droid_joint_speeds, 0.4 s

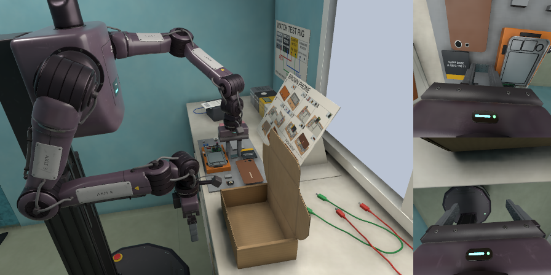R joints -30 0 -2 123 -22 -93 24, 292 -185 753, 0 0 -100, 0 -100 0, 110. L joints 85 22 -115 80 -63 0 57, 503 115 785, 0 0 -100, -100 4 0, 30. Torso joints 732. Base. Camera 276 -855 1395, 11 88 -47, 98 -17 -8

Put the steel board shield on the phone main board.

[0.00, 0.00, 0.00, 0.00, 0.00, 0.00, 0.00, 0.00, 0.14, 0.12, 0.08, 0.22, -0.14, 0.02, 0.07, 0.75, 0.000, 0.000, 0.000, 0.000]
